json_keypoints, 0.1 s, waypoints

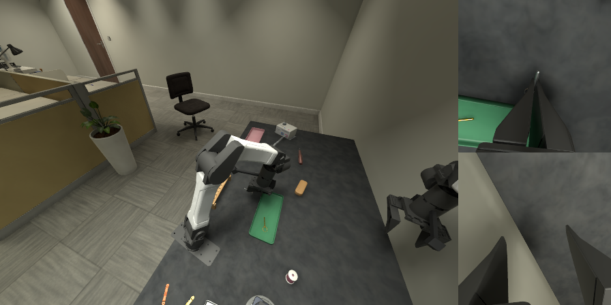R 399 -296 127, -2 3 -100, -1 100 3, 75. L 358 226 50, -1 17 -99, 98 21 3, 3. Camera -88 46 657, 65 42 -63, 54 -84 0
{"right": {"points": [400.7, -300.1, 247.1, 399.2, -343.6, 125.6, 398.4, -248.6, 128.8]}, "left": {"points": [358.2, 205.8, 168.6, 368.6, 228.1, 50.6, 346.5, 223.4, 50.0]}}

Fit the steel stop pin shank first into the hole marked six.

{"right": {"points": [400.7, -300.0, 247.1, 399.3, -343.5, 125.6, 398.4, -248.5, 128.8]}, "left": {"points": [361.3, 194.3, 178.1, 370.7, 216.1, 60.0, 351.1, 212.2, 59.5]}}
